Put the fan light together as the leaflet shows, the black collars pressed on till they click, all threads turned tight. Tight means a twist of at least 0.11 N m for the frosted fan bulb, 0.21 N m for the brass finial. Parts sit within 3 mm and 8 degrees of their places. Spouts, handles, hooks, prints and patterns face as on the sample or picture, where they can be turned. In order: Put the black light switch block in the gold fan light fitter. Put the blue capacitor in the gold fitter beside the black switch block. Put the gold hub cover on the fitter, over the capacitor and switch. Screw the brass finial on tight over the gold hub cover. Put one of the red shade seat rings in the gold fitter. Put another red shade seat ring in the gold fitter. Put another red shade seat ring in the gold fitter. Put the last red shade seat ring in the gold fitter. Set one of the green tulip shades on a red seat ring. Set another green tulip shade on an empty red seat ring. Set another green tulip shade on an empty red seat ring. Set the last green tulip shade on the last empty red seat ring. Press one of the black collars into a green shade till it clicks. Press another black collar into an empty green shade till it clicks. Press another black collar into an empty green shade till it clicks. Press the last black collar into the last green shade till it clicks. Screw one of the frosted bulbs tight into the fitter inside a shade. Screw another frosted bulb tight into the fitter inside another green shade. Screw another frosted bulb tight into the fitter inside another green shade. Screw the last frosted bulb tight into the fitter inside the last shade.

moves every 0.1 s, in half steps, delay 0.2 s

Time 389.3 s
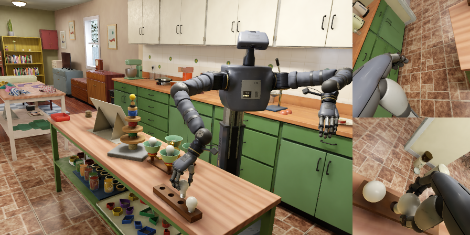C514 R513637497500600500417500445039t515518624i523572625m506572625r490541557l479541552e505551577 L669586534500600500540500591096t515522617i521384618m504383619r488383616l472388597e733528614

R542456546500462500500
R546456546500464500500
R548454548502464500500
R550452550502462498500
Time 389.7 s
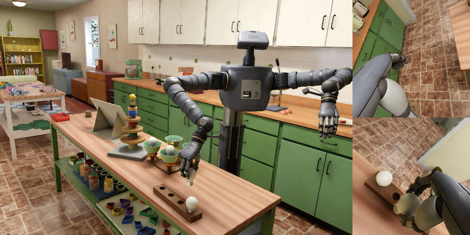C514 R522627506500600500435499424039t515518624i524572626m506572625r490542556l478542551e495545586 L669586534500600500540500591096t515522617i521384618m504383619r488383616l472388597e733528614

R552452554500462498500
R554450558500462500500t499515497r500501500e475484537
R556448560500464500500e481482533
R560446562502464500500
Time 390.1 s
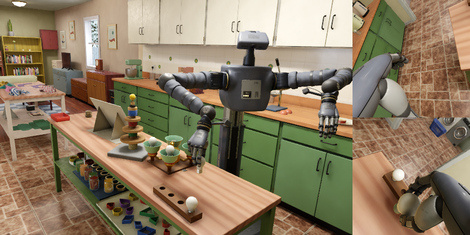C514 R532617517500600500458500409039t515518624i524572626m506572625r490542556l478542551e488542594 L669586534500600500540500591096t515522617i521384618m504383619r488383616l472388597e733528614

R563448564502464500500
R560450560502468498500
R550458554502476498500
R538468541500482500500
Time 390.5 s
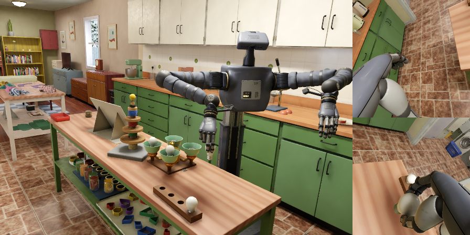C514 R545606530500600500484499401039t514518624i524572626m506572626r490543556l478542551e484539601 L669586534500600500540500591096t515522617i521384618m504383619r488383616l472388597e733528614

R525480525500488500500
R512490512
Rt502515497
hold
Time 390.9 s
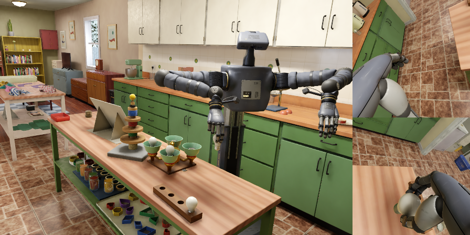C514 R553599539500600500498500400039t514518624i524572626m506572626r490543556l478542551e483538603 L669586534500600500540500591096t515522617i521384618m504383619r488383616l472388597e733528614

hold
B500500498
B500500493
B500500485
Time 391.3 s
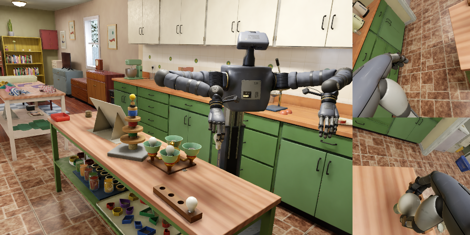C514 R554598540500600500498500400039t515519624i524572626m506572626r490543556l478542551e483538603 L669586534500600500540500591096t515522617i521384618m504383619r488383616l472388597e733528614

B500500476
R496500500 L496500500 B500500467
B500500460
B500500453
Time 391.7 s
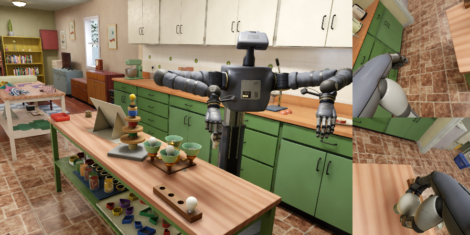C514 R549598542500600500494500400039t515519624i524572626m506572626r490543556l478542551e481538608 L664586531500600500544500590096t515522617i521384618m504383619r488383616l472388597e731528609

R498500502 L498498500 B500500447
B500500441
B500500436
L498500500 B500500430
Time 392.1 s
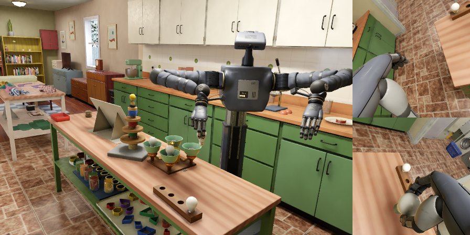C514 R532598551500600500481500402039t515519624i524572626m506572626r490543556l478542551e474538626 L644586525500600500556500583096t515522617i521384618m504383619r488383616l472388597e722528593

B500500426
B500500422
B500500419
B500500417
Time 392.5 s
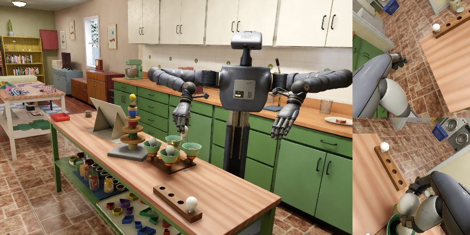C514 R510599569500600500461500408039t515519624i524572626m506572626r490543556l478542551e468538655 L614586521500600500571500570096t515522617i521384618m504383619r488383616l472388597e704528572

B500500416
R500498502 B500500415
B500500415
B500500416
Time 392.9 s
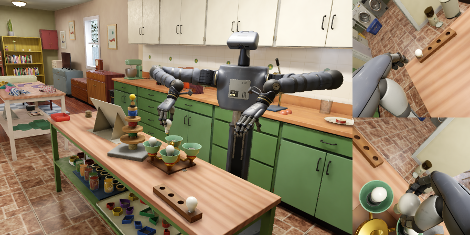C514 R489599596500600500440500420039t515519624i524572626m506572626r490543556l478542551e469538689 L578586524500600500586500551096t515522617i521384618m504383619r488383616l472388597e678528551

B500500418
R500500500 B500500421
B500500424
B500500428
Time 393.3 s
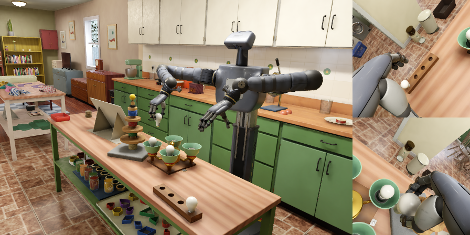C514 R475598629500600500422500437039t515519624i524572626m506572626r490543556l478542551e479539724 L543586536500600500596500528096t515522617i521384618m504383619r488383616l472388597e646528538

B500500433
B500500439
Rt500514498i498493498m500491497 B500500446
R502500498 B500500452
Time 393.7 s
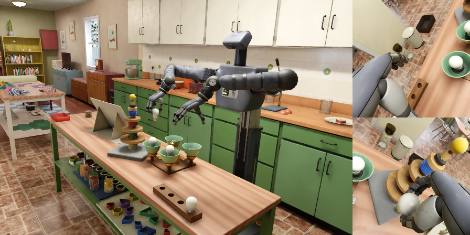C514 R469599658500600500411500455039t515519624i524572626m506572626r490543556l478542551e493539750 L516586554500600500600500506096t515522617i521384618m504383619r488383616l472388597e617528533

L502500498 B500500459
B500500466
R500498498 L502500498 B500500474
B500500481
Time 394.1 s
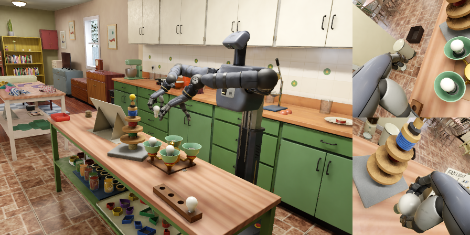C514 R469599679500600500405500469039t514518624i523572625m506572625r490543556l478542551e507539766 L500586568500600500600500491096t515522617i521384618m504383619r488383616l472388597e597528533

L502500498 B500500490
R502500496 L502500498
hold
hold
